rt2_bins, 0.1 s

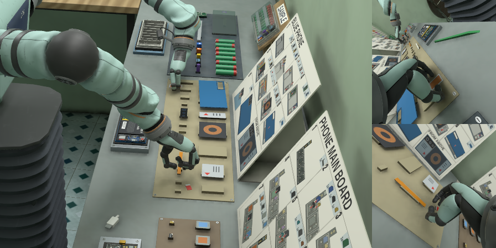R 514 -188 26, 0 0 -100, 100 -1 0, 4, tips 15 27 90, 15 52 91, 5 36 63. L 482 266 0, 0 0 -100, 6 100 0, 15, tips 14 -20 91, 14 -58 91, 5 -37 62. Base. Camera 530 -1356 853, -1 86 -52, 100 4 5

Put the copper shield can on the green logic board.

0 128 128 128 128 128 128 242 128 128 128 128 128 128 128 128 128 128 128 128 128 128 128 229 128 127 128 128 129 128 128 128 128 128 128 128
